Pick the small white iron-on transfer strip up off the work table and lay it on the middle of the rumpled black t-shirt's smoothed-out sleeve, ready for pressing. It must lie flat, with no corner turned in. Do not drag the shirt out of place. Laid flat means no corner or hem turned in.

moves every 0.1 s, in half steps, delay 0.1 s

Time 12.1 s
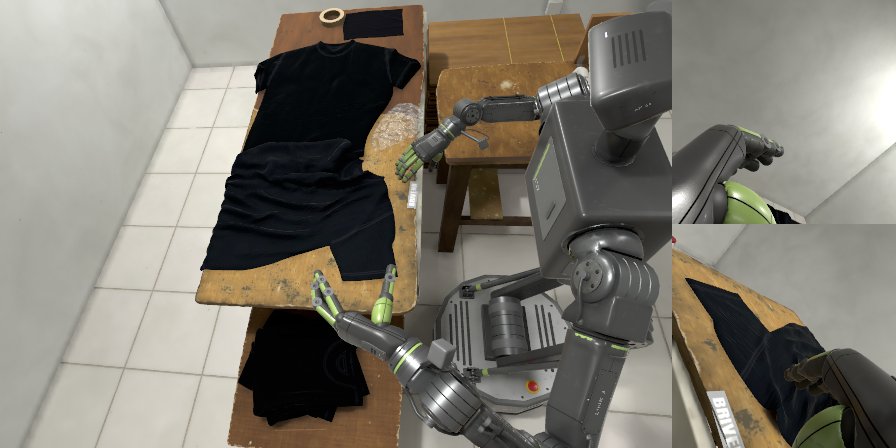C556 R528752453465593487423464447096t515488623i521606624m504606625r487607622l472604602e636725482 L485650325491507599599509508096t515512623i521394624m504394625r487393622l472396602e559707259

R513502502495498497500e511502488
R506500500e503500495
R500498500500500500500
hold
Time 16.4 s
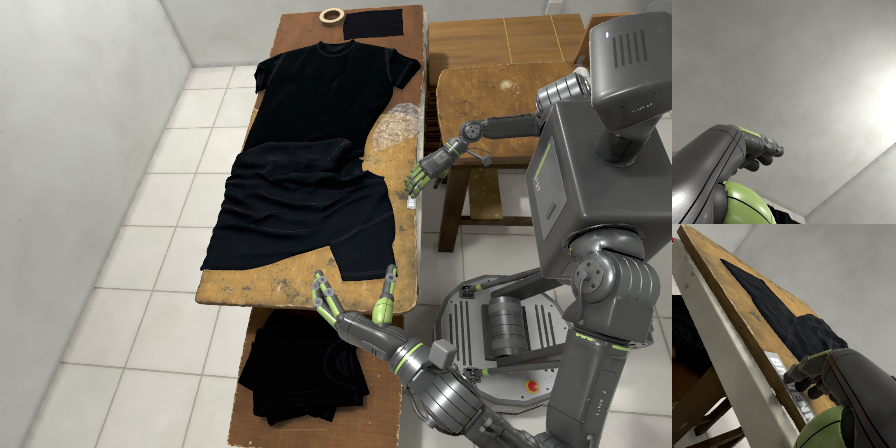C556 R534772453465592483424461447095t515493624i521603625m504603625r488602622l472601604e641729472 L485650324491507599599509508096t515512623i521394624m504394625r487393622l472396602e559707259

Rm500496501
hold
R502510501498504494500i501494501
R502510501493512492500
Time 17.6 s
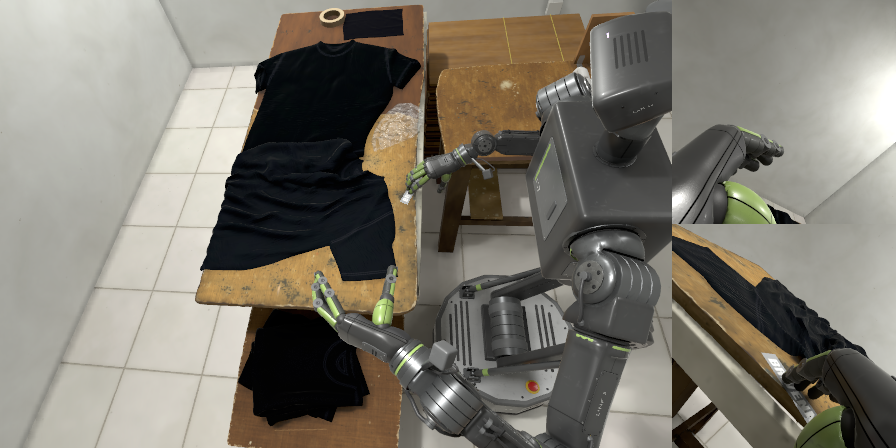C556 R534772453461592492410460483095t515493624i522602626m505603625r488602622l472601604e647735451 L485650324491507599599509508096t515512623i521394624m504394625r487393622l472396602e559707259

R500514506500536494500
R500514506500536494500
R501514504500536494500
R501516504500532492500m499492501
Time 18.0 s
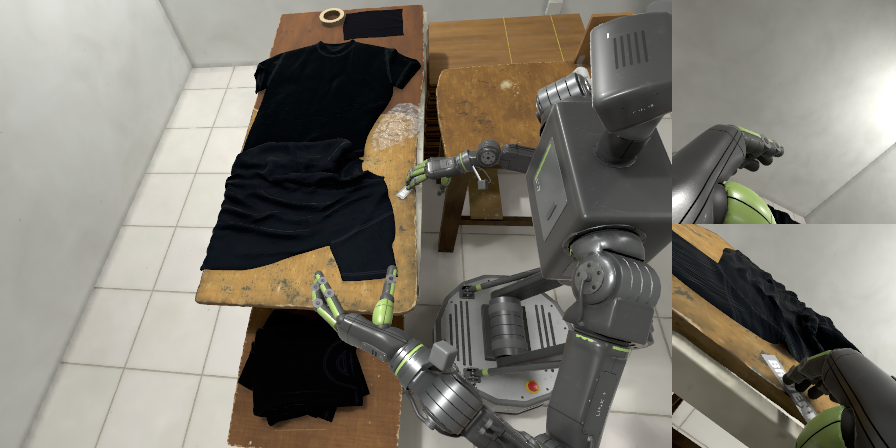C556 R533772453460591502409460506094t515493624i521601625m504602625r488602622l472601604e645739429 L485650324491507599599509508096t515512623i521394624m504394625r487393622l472396602e559707259

R502514506500520492500e482502453
R502516506498512492500e495502489
R502516506498508494500i500496501e500502500
R502516506498514492500e492500479
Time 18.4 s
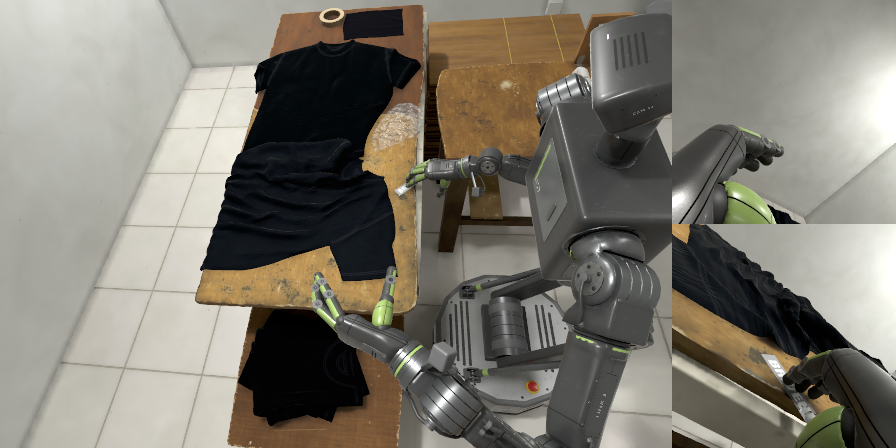C556 R533772453461592509411460520094t515493624i521600625m504602625r488602622l472601604e642739417 L485650324491507599599509508096t515512623i521394624m504394625r487393622l472396602e559707259

R502516506498512492500e492500486
R498500501500500500500e499500498
hold
Ri500498501m500494501
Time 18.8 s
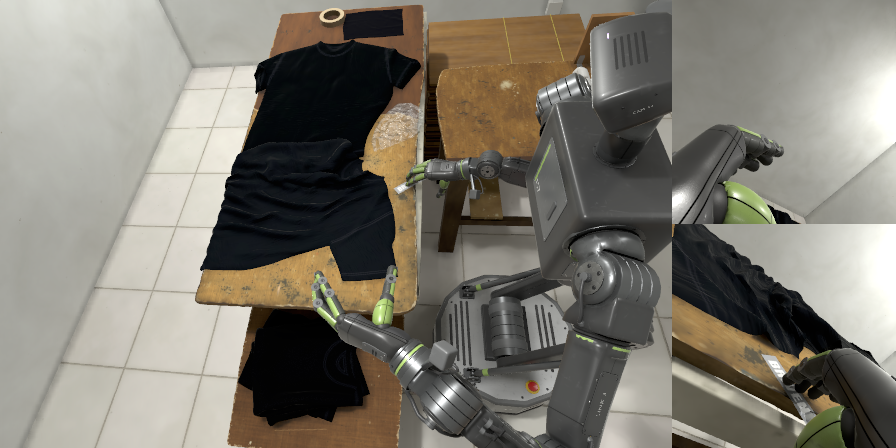C556 R532772454460591511412458524092t515493624i521599626m503600625r488602622l472601604e642739416 L485650324491507599599509508096t515512623i521394624m504394625r487393622l472396602e559707259

Rm501497501
Ri500501500m501498501
hold
R495494504i500501499m501499500
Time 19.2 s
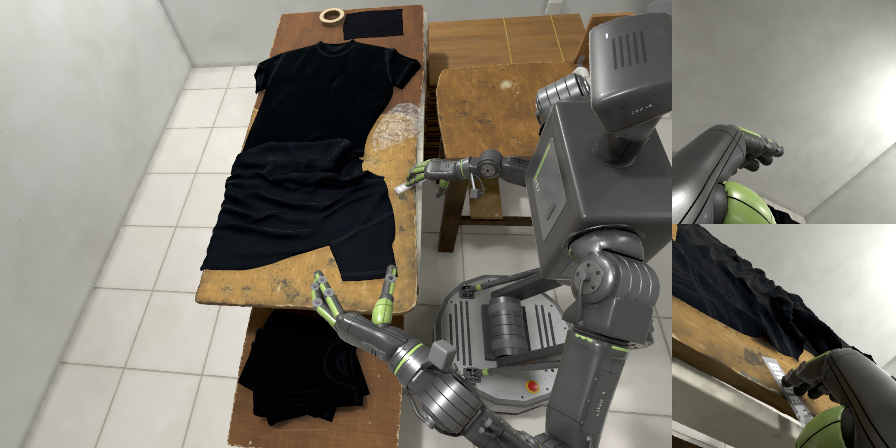C556 R532771454460591511412458523091t515492624i521598627m503598626r488602622l472601604e642739416 L485650324491507599599509508096t515512623i521394624m504394625r487393622l472396602e559707259

R487478506i500502499m501499500e491510517
R488472508499496498500m500502499e500508550
R495480510500488500500m500504499e516502583
R500488515498478501500i500501500e527490619
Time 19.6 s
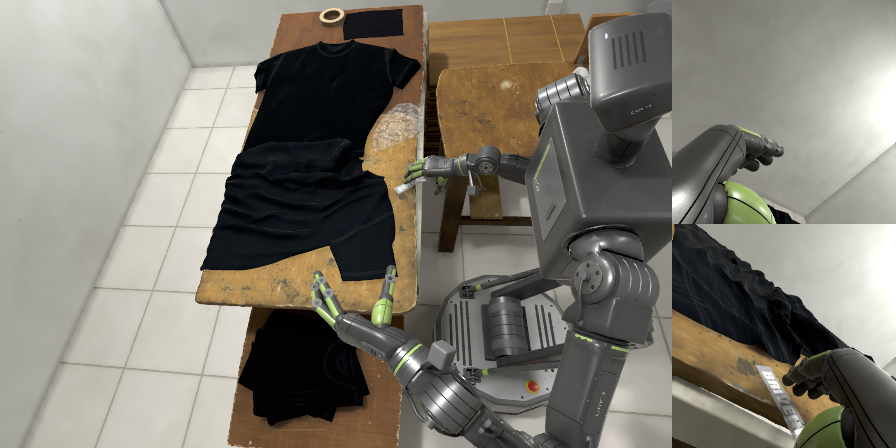C556 R530767454461591510411460521092t515492624i521600625m504598626r488602622l472601604e643740426 L485650324491507599599509508096t515512623i521394624m504394625r487393622l472396602e559707259

R501490516498470501500e528474650
R501490518500466500500m500501500e521458663
R498494515500462500500e509446658
R496498514498460501500
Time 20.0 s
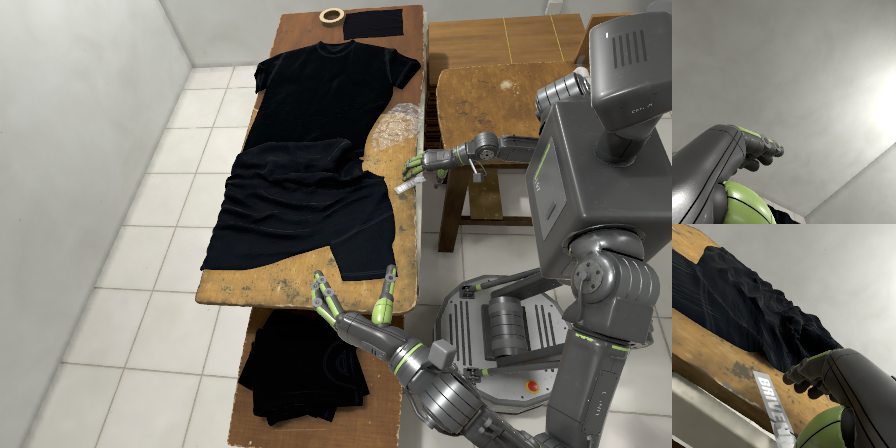C556 R531766457460591502409460504094t515492624i521601625m504601625r488602622l472601604e647735451 L485650324491507599599509508096t515512623i521394624m504394625r487393622l472396602e559707259

R496504514499462502500
R496508514501464502500
R493508512500466500500
R490506509498470501500
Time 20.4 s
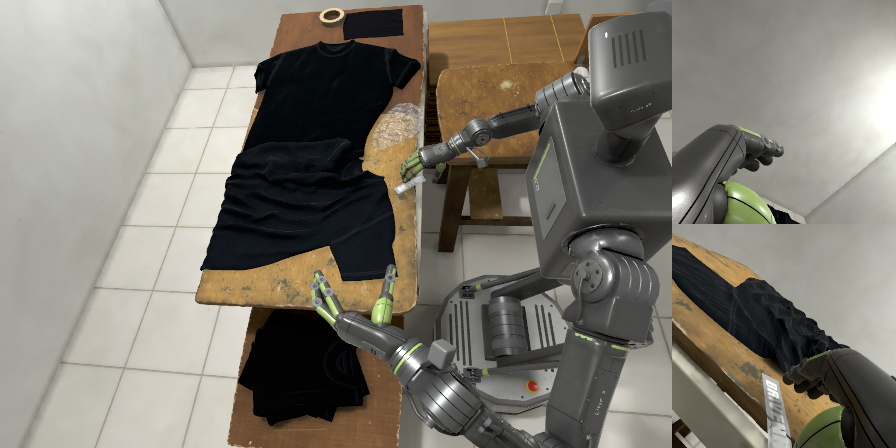C556 R530767460460591490411459479094t515492624i521601626m504601625r488602622l472601604e643718483 L485650324491507599599509508096t515512623i521394624m504394625r487393622l472396602e559707259

R492508507498474501500
R494506508500478500500
R496500507
R499498502500496500500
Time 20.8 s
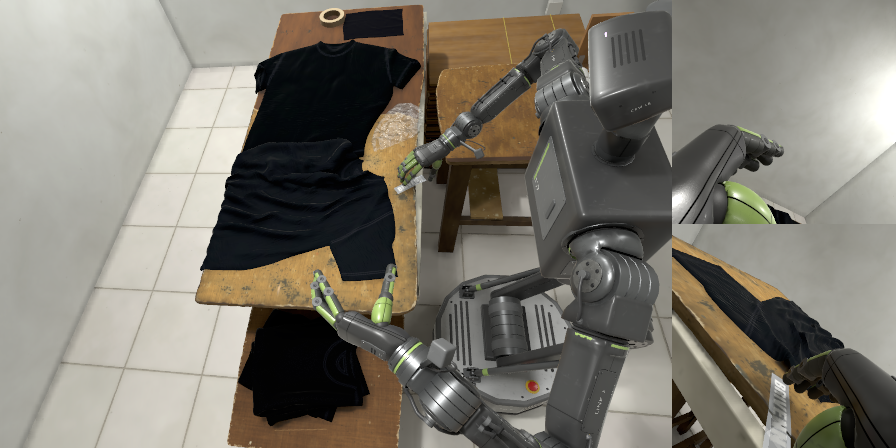C556 R529769461463591481417459462094t515493624i521601626m504601625r488602622l472601604e621692507 L485650325491507599599509508096t515512623i521394624m504394625r487393622l472396602e559707259

hold
hold
hold
Rt500499500i499501500m500492500r500498500
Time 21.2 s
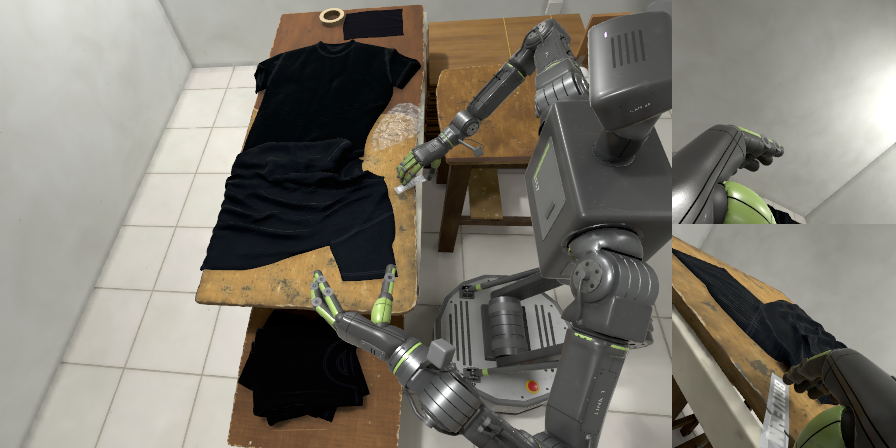C556 R529769462463591481418459460094t515492624i521601626m504601625r488602622l472601604e618689509 L485650325491507599599509508096t515512623i521394624m504394625r487393622l472396602e559707259

Rt500498500i497502499m500467491r500476499l501490504
Rt500496499i496503498m501448469r501448481l504461503
Ri496503498m502454454r502444456l507440481
Ri497505498m502476459r503464450l506450458
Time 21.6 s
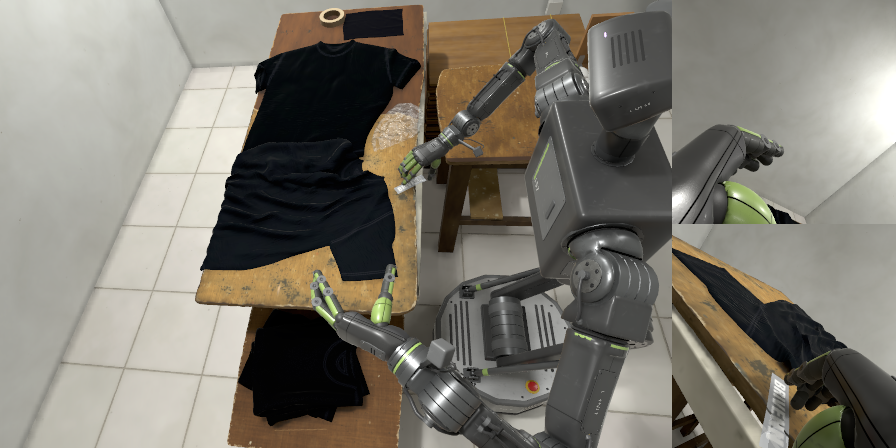C556 R529769462463591481418459460079t515490624i518601626m504568615r488576619l473588609e618689509 L485650325491507599599509508096t515512623i521394624m504394625r487393622l472396602e559707259

Rr501488467l503477457
Rt500499500r501499488l500497475
Rl500501490
Rr500500498
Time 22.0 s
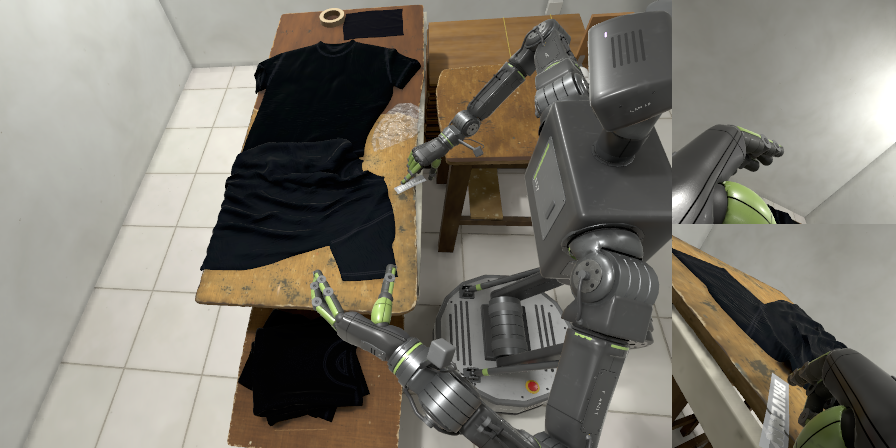C556 R529769462463591481418459460071t515488623i515603624m506544575r490540571l479539565e618689509 L485650325491507599599509508096t515512623i521394624m504394625r487393622l472396602e559707259

Rr500500496l501500497
hold
R498506499501500502500
R492516494503498503500
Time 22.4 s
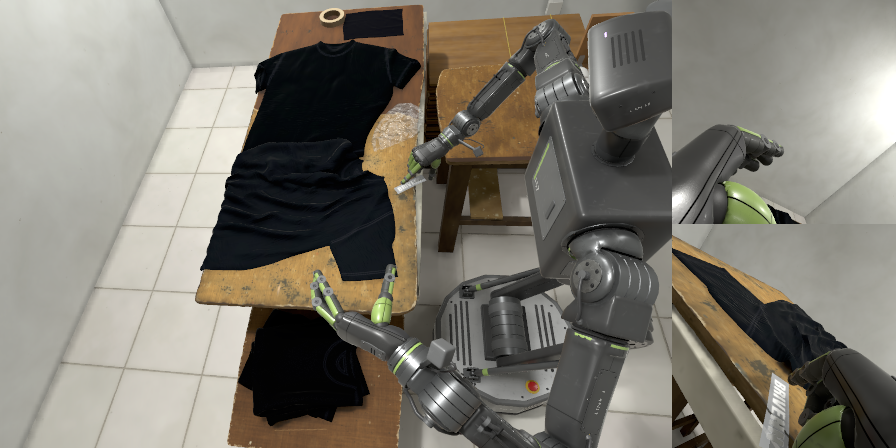C556 R529769462463591481418459460071t515488623i515604624m506544575r490540567l479539560e618689509 L485650325491507599599509508096t515512623i521394624m504394625r487393622l472396602e559707259

R490518495
R495512497
R500506500
R502502499
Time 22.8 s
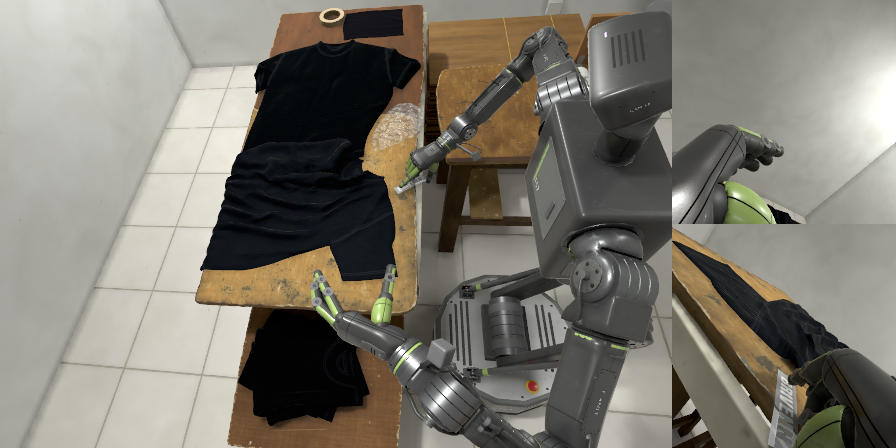C556 R527773461462591481419458459071t515488623i515604624m506544575r490540567l479539560e617694508 L485650325491507599599509508096t515512623i521394624m504394625r487393622l472396602e559707259

hold
hold
Rt500502501i500498501
R504500501t500512501i500489501
R507502502499500502500
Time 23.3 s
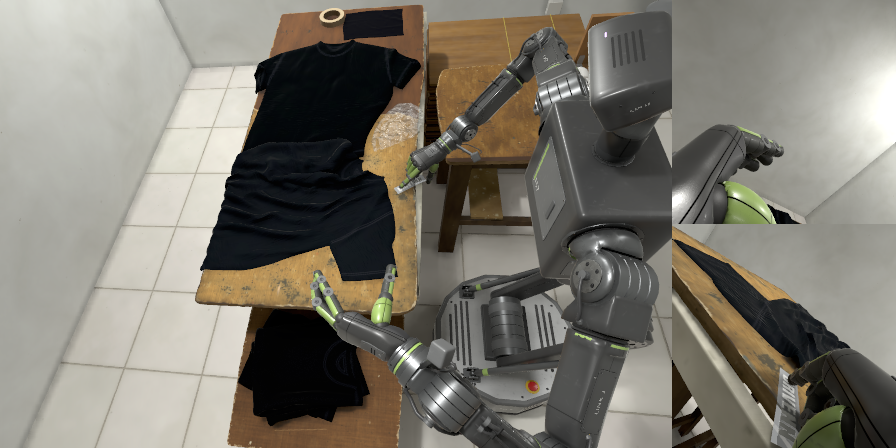C556 R527773461462591481419458459070t515488623i515603625m506544575r490540567l479539560e617694508 L485650325491507599599509508096t515512623i521394624m504394625r487393622l472396602e559707259

R512504505t500505501i500496501l500500499
R517506508499500502500t500505501i500493502m500500498r500501498l500501498
R522504510497500505500t500506500i500489502m500500497r500500497l500500497
R522504512497500505500m500500497r500500497l501500497
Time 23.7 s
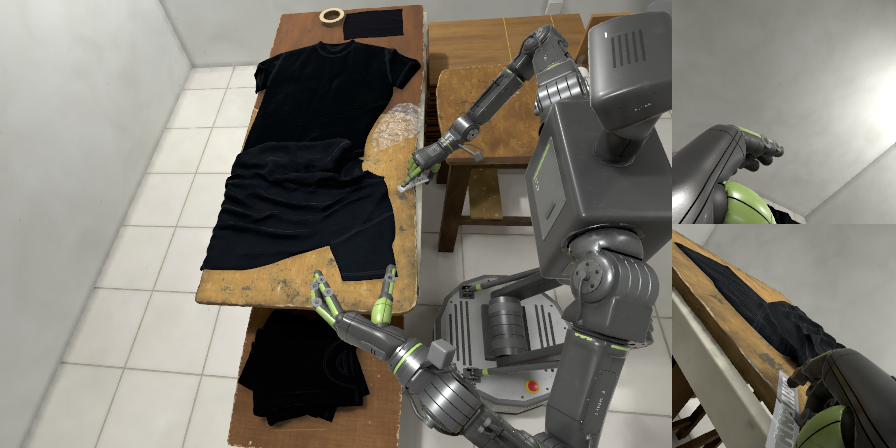C556 R529773462460590480420455460060t515498625i515600625m506544574r490540566l479539559e617692508 L485650324491507599599509508096t515512623i521394624m504394625r487393622l472396602e559707259

R524504512497500505500m500500497r500500497l501500497
R527506513497500505500t500502500i501491501m500500497r500500497
R519506509497500505500t500502500i501491501m500500497r500500497l500500498
R507506502497500505500t500501500i501493501m500500497r500500497l500500498
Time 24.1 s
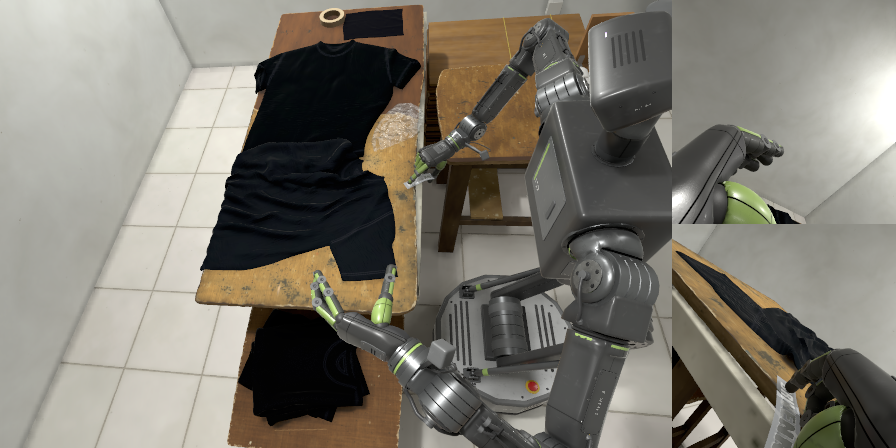C556 R533773464455587478423450461049t515505626i514594626m506544570r490540562l479539556e616688509 L485650324491507599599509508096t515512623i521394624m504394625r487393622l472396602e559707259

R500504500497500505500m500500497
R500504500497500503500i501493501m500500497r500501498l500501499
R500504500l500501499
hold
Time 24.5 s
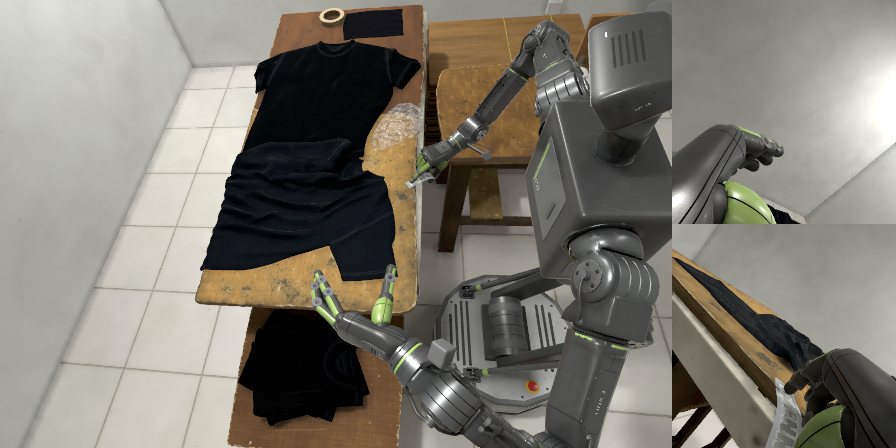C556 R534773464451584476425445462047t515506626i515592626m506544566r491540559l479540554e617690509 L485650325491507599599509508096t515512623i521394624m504394625r487393622l472396602e559707259

Rr499502499
hold
R502502499502500499500
R500490500
R500474500498500501500
R499458498497500505500t500501500i500496500
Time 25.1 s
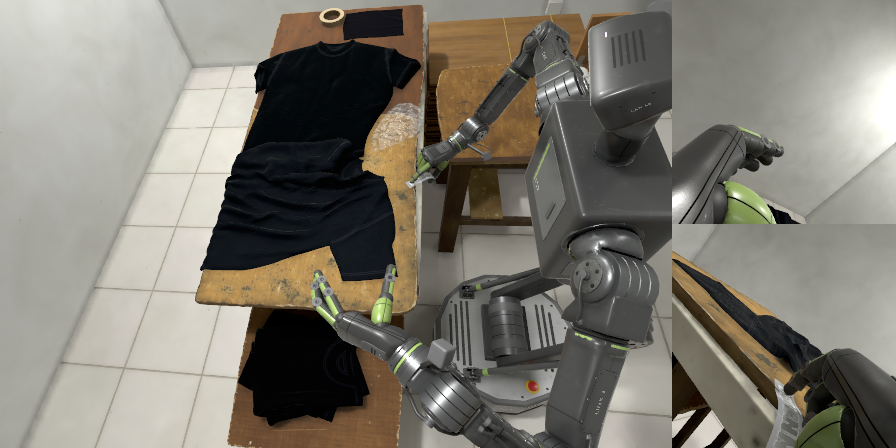C556 R534772464451584476425445462046t515506626i515589626m506544565r490542558l479540553e617689509 L485650325491507599599509508096t515512623i521394624m504394625r487393622l472396602e559707259

R499448496498500507500t500502500i500497500m500501499r500500499l500501499
R498452494498500507500t500494499i500506499m500500501r500500501l500500501
R499468496t500497499i500503499m500499509r500498508l500498507e451454510
Rt500495499i500507499m500499509r500498508l501498506e482484503
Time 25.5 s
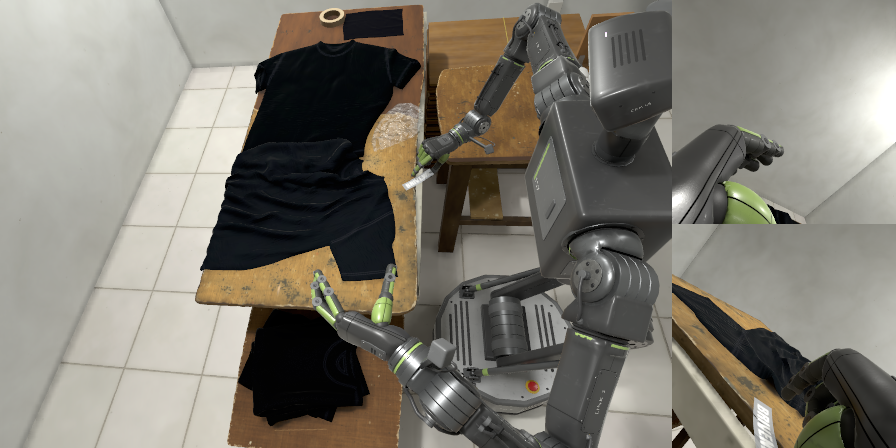C556 R533763463448581474428442463044t515506626i515586627m506544565r490542558l478541553e607676512 L485650325491507599599509508096t515512623i521394624m504394625r487393622l472396602e559707259

R500496500498500501500
Rl500500502
Rl500500501
hold
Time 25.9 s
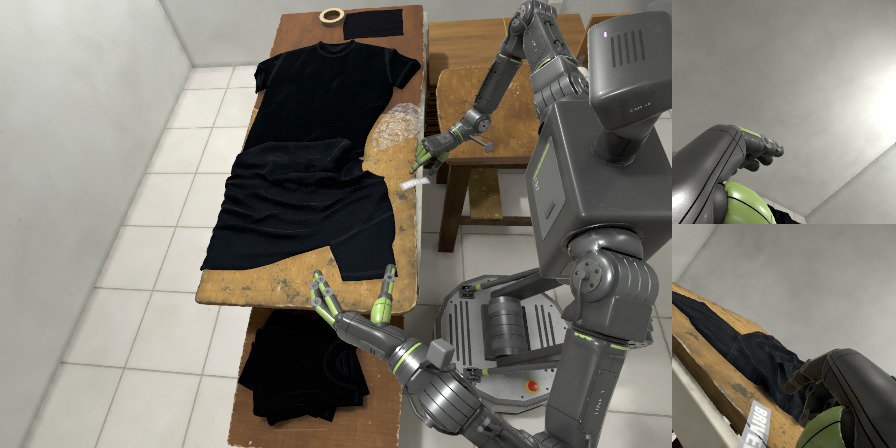C556 R533761463447581473428441464052t515501625i515593626m506543574r490540566l479539559e606674512 L485650325491507599599509508096t515512623i521394624m504394625r487393622l472396602e559707259

hold
hold
R499486498499500502500t500504500i500496500
R499476496497500505500
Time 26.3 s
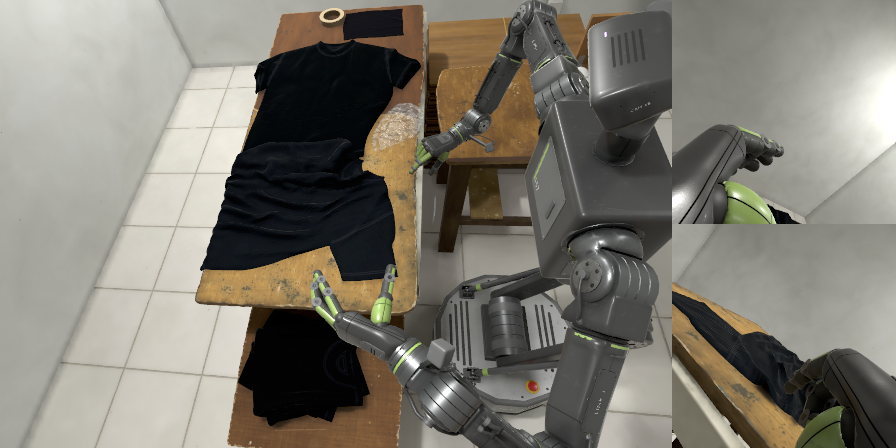C556 R533761463447581473428441464052t515501625i515593626m506543574r490540566l478539559e606674512 L485650325491507599599509508096t515512623i521394624m504394625r487393622l472396602e559707259

R499480498499500504500t500504500i500496500
R502488499499500504500t500504500i500496500
Rt500504500i500496500
R504496501499500502500i500496500
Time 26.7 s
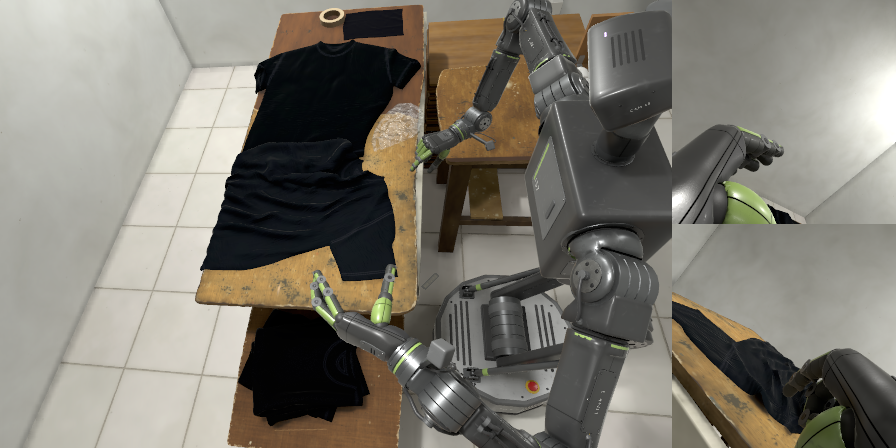C556 R532757463444579473430438465045t515506625i515588626m506543574r490540566l478539559e602670512 L485650325491507599599509508096t515512623i521394624m504394625r487393622l472396602e559707259

R502494501499500502500t500503500i500495500
R502494501499500502500t500503500i500495500
Rt500503500i500495500
R504496501499500502500t500503500i500495500
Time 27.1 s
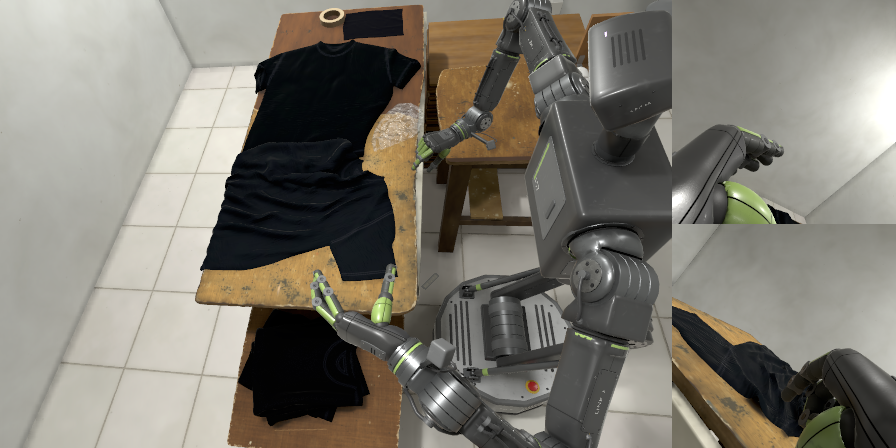C556 R533757463443577472431437465038t515510625i516582626m506543574r490540566l478539559e601670512 L485650325491507599599509508096t515512623i521394624m504394625r487393622l472396602e559707259

Rt500503500i500495500
R504498501t500503500i500495500
R504498501499500502500t500504500i500495500
Rt500504500i499495500
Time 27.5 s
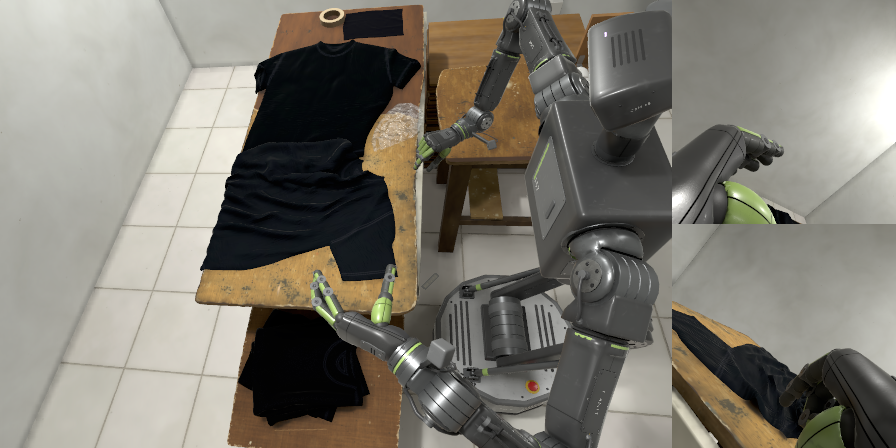C556 R533756464442576471432436466032t515513625i516576626m506543574r490540566l478539559e601670512 L485650325491507599599509508096t515512623i521394624m504394625r487393622l472396602e559707259

R502498501t500504500i499495500
R502498501t500504500i500495500
R504498501501500502500t500505500i500494500
R504498501499500502500t500505500i500494500
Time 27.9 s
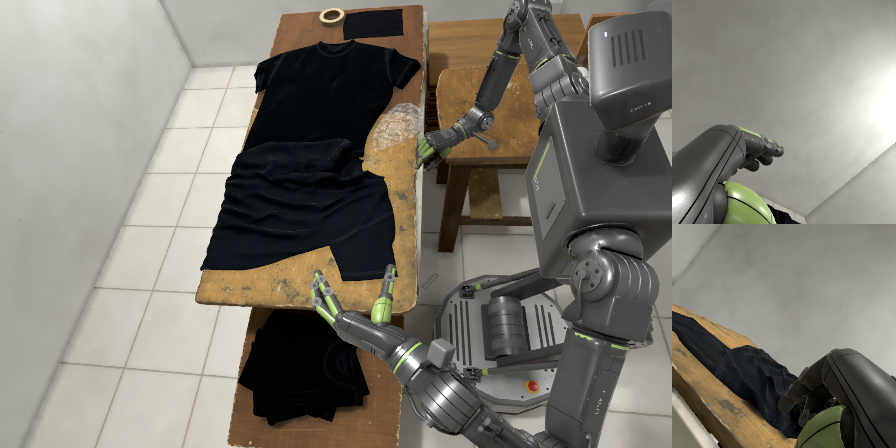C556 R533756464442576471432435466025t515518625i515570626m506543574r490540566l478539559e601670512 L485650325491507599599509508096t515512623i521394624m504394625r487393622l472396602e559707259

R504500501t500505500i500494500
Rt500505500i501494500
R502500501t500505500i501494500
R504502501t500505500i501494500
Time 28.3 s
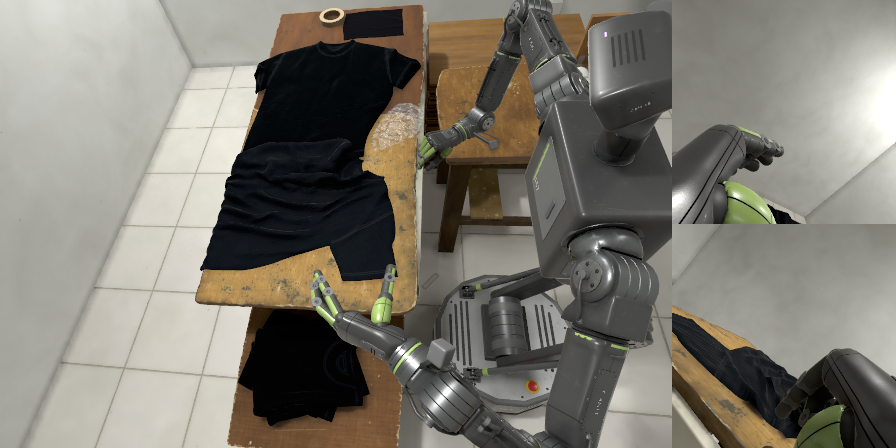C556 R534756464441575470433434467014t515524625i516563626m506543574r490540566l478539559e602671512 L485650325491507599599509508096t515512623i521394624m504394625r487393622l472396602e559707259

R504502501501500502500t500506500i500494500
R504500501t500506500i500494500
R502500501t500506500i501494500
Rt500506500i501494500
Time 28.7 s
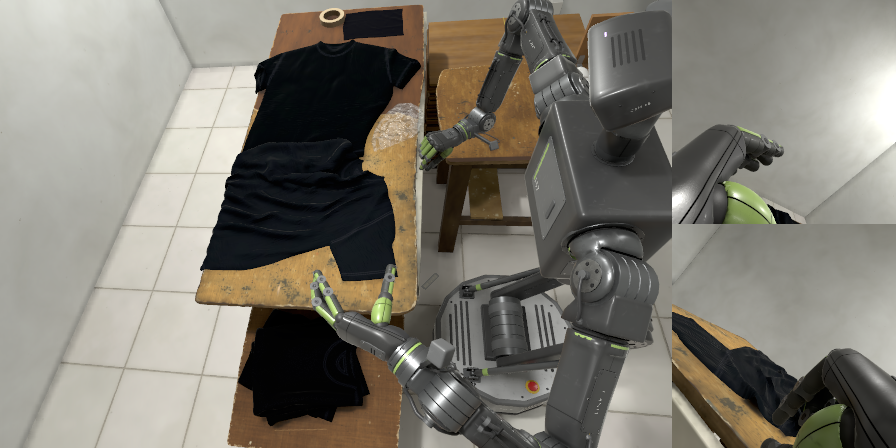C556 R535757464440574471434433466005t515530625i516556626m506543574r490540566l478539559e603671512 L485650325491507599599509508096t515512623i521394624m504394625r487393622l472396602e559707259

R499498498t500506500
Rt500506500
Rt500506500
Rt500506499
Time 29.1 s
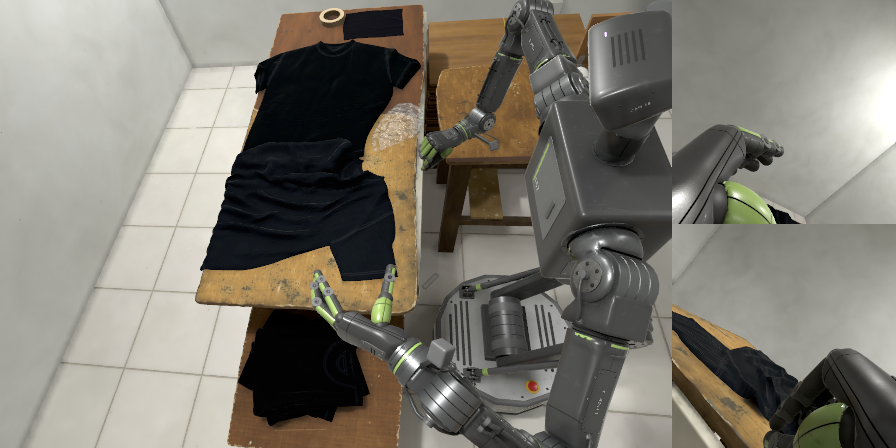C556 R535757464440575471434433466000t515537625i517551625m506543574r490540566l478539559e603672512 L485650325491507599599509508096t515512623i521394624m504394625r487393622l472396602e559707259

Rt500504499i500498500
Rt500505498i500495499m500500498r500501498l501501498
Rm500500497r500500497 E500502
Rm500500497r500500497l501500498 E496519
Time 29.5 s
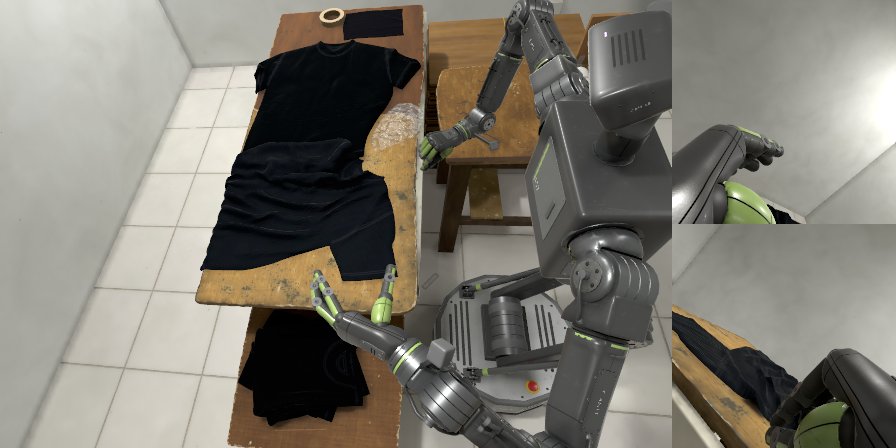C556 R535757464440574471433433466000t515540624i517551626m506543573r490540565l479539558e603672512 L485650325491507599599509508096t515512623i521394624m504394625r487393622l472396602e559707259

Rm500500497r500500498l500500498 E491548
Rr500501498 E486577
Rm500500499r500501499 E483592
Ri500498499 E484585
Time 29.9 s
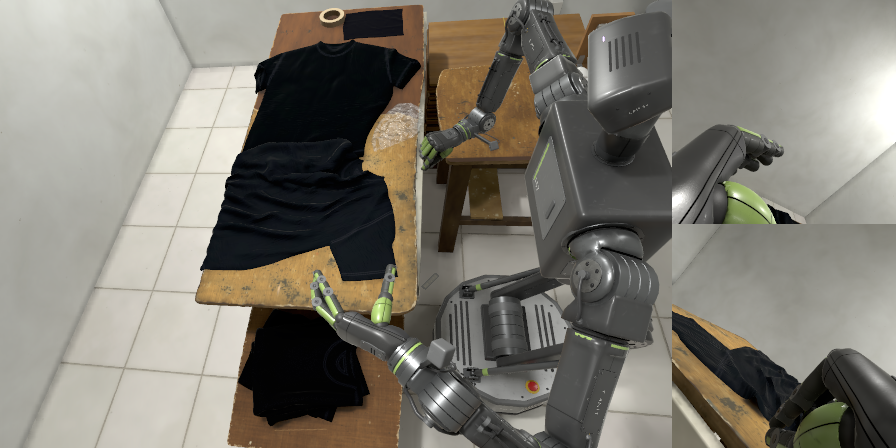C556 R534757464440574471433433466000t515539625i517550625m506544570r490540562l479540556e603672512 L485650325491507599599509508096t515512623i521394624m504394625r487393622l472396602e559707259

Rt500505499m500500501 E489558
Rt500504499i500499500r500500501l500500501
Rt500504499i500501500m500500502
Rt500504499m500500502r500499502l500500502
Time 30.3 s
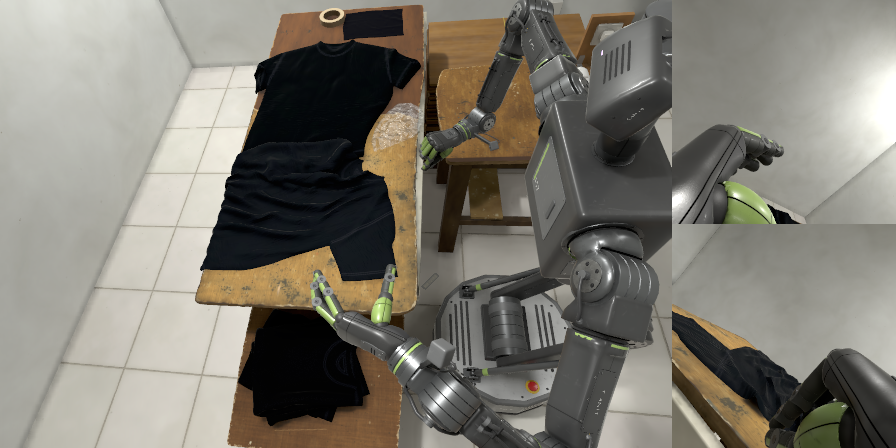C556 R535757464440575471433433466000t515538625i517549625m506543570r490541562l479540556e603672512 L485650325491507599599509508096t515512623i521394624m504394625r487393622l472396602e559707259

Rt500505499m500500502
Rt500504499i500501500r500500502
Rm500500501l501500501
Rt500503499i500502500m500500501r500500501
Rm500500501r500500501
Rm500500501
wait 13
E504499
E520494
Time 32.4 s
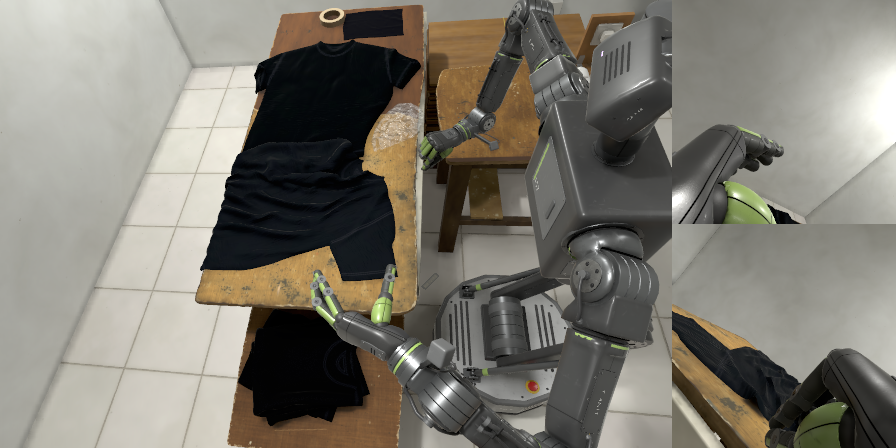C556 R535757464440575471433433466000t515538625i517550625m506543574r490540566l479540559e603672512 L485650325491507599599509508096t515512623i521394624m504394625r487393622l472396602e559707259

E547486
E578476
E608467
E633460
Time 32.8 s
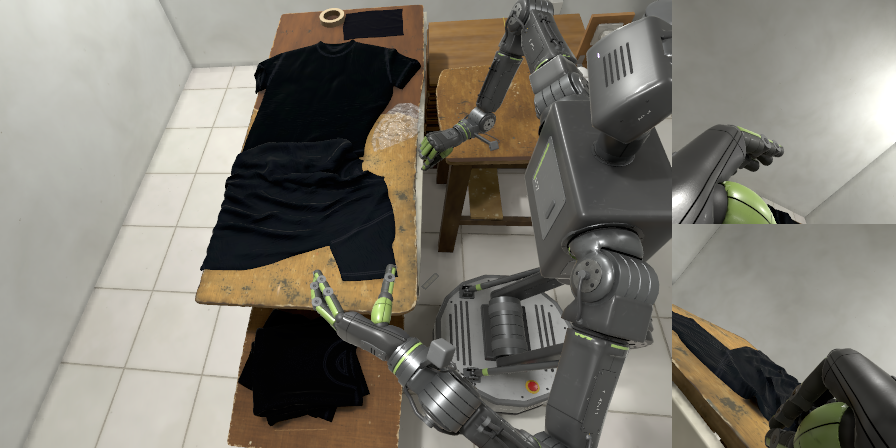C556 R535757464440575471433433466000t515538625i517550625m506543574r490540566l479540559e603672512 L485650325491507599599509508096t515512623i521394624m504394625r487393622l472396602e559707259

E650454
E658452
E657452
E647455
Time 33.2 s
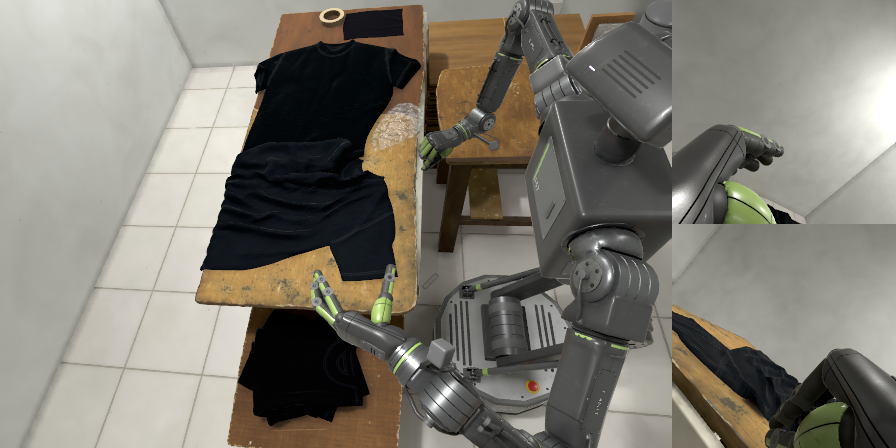C556 R534757464440575471433433466000t515538625i517550625m506543574r490540566l479540559e603672512 L485650325491507599599509508096t515512623i521394624m504394625r487393622l472396602e559707259

E628461
E601469
E569479
hold
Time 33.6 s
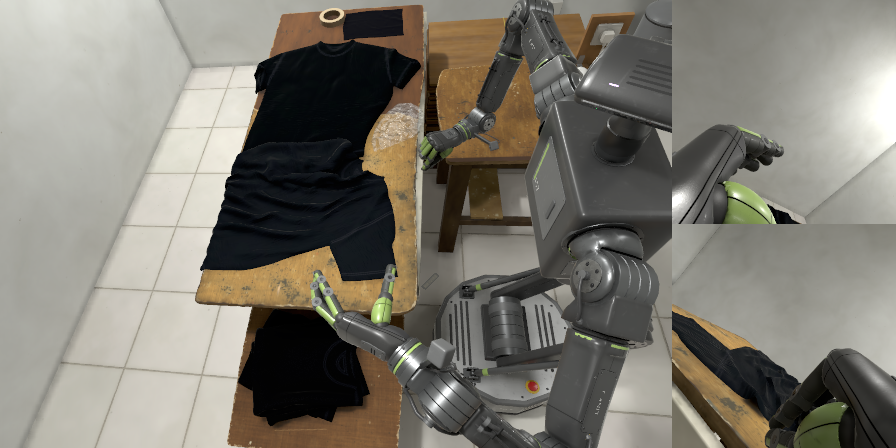C556 R535757464440575471433433466000t515538625i517550625m506543574r490540566l479540559e603672512 L485650325491507599599509508096t515512623i521394624m504394625r487393622l472396602e559707259

hold
hold
hold
hold
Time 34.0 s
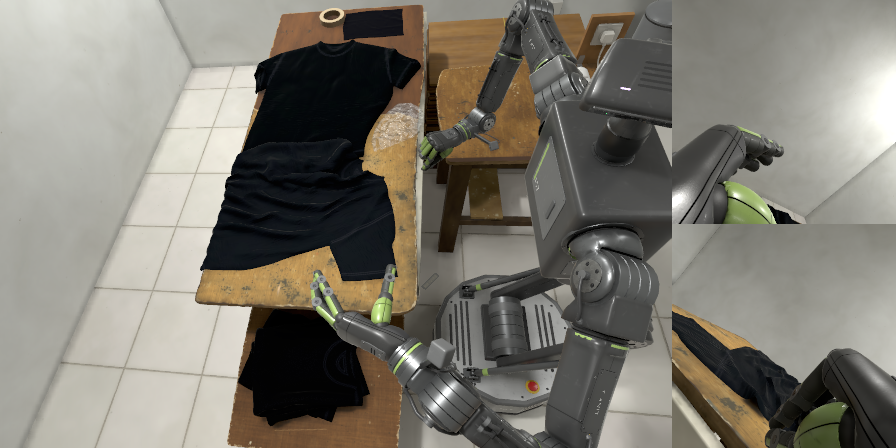C556 R535757464440575471433433466000t515538625i517550625m506543574r490540566l479540559e603672512 L485650325491507599599509508096t515512623i521394624m504394625r487393622l472396602e559707259

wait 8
Rt500503499
hold
hold
hold
hold
E499500
E487500
E465500
E434500
E403500
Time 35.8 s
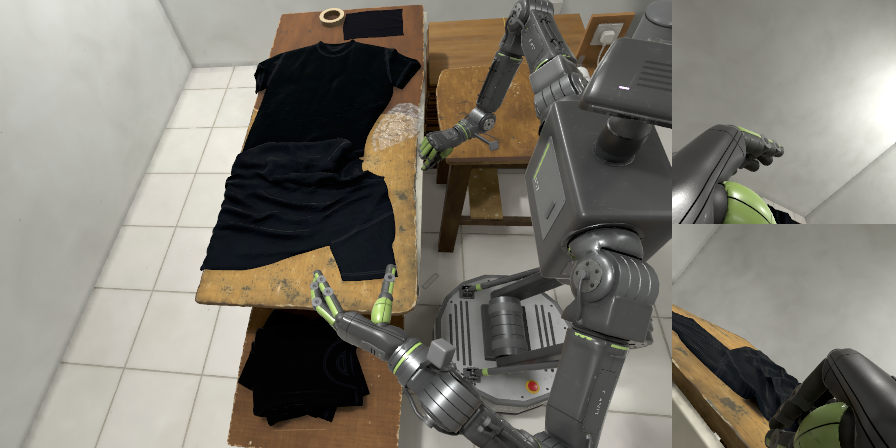C556 R535757464440575471433433466000t515538625i517550625m506543574r490540566l479540559e603672512 L485650325491507599599509508096t515512623i521394624m504394625r487393622l472396602e559707259

E376500
E356500
E344500
E341500
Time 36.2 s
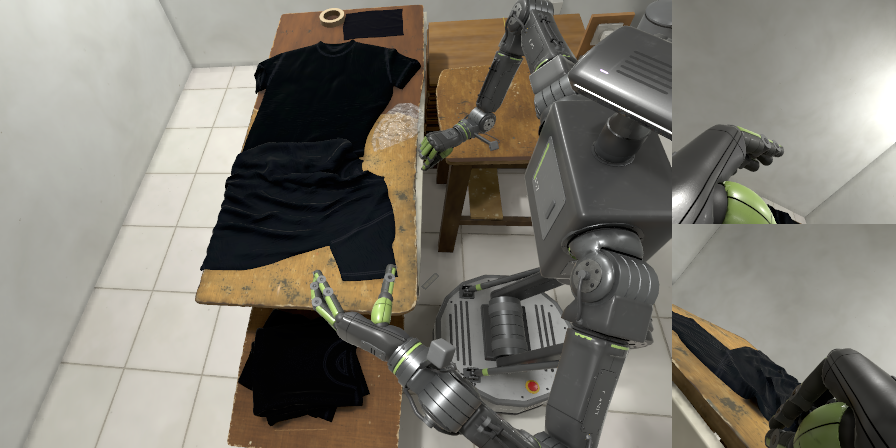C556 R535757464440575471433433466000t515538625i517550625m506543574r490540566l479540559e603672512 L485650325491507599599509508096t515512623i521394624m504394625r487393622l472396602e559707259

E348500
E364500
E387500
E418500
